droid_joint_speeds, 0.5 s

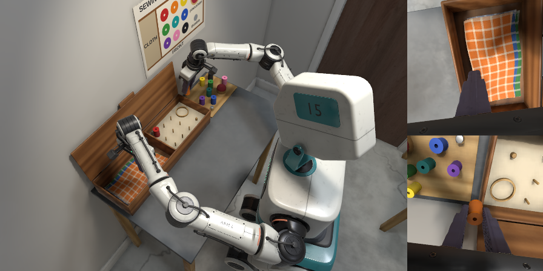R joints 111 48 -98 78 -88 90 -138, 587 -346 136, 25 -6 -97, 24 97 0, 27. L joints 104 8 -89 45 99 -102 -65, 591 95 131, 0 0 -100, 97 -24 0, 0. Torso joints 205. Base. Camera 200 529 1107, 19 -55 -81, -94 -34 1

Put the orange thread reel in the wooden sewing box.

[-0.06, -0.45, 0.05, -0.18, 0.00, 0.00, 0.28, 0.81, 0.00, 0.00, 0.00, 0.00, 0.00, 0.00, 0.00, 1.00, 0.000, 0.000, 0.000, 0.000]
